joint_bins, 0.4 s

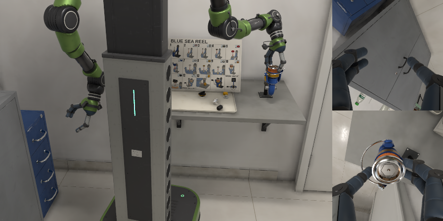R joints 36 12 81 -39 -102 -81, 400 -536 967, 0 0 -100, 77 64 0, 51, tips 0 -34 146, 12 34 147, -12 34 147. L joints -16 -46 81 5 -67 85, -82 340 784, -23 66 -71, -54 -70 -47, 72, tips 0 45 145, 12 -44 146, -12 -44 146. Torso joints 824. Base. Camera -1352 -450 1567, 86 23 -45, 26 -97 0

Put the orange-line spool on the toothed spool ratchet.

128 128 126 128 129 129 73 128 128 128 128 128 128 128 128 128 128 128 128 128 128 128 147 128 128 128 128 128 128 128 128 128 128 128 128 128
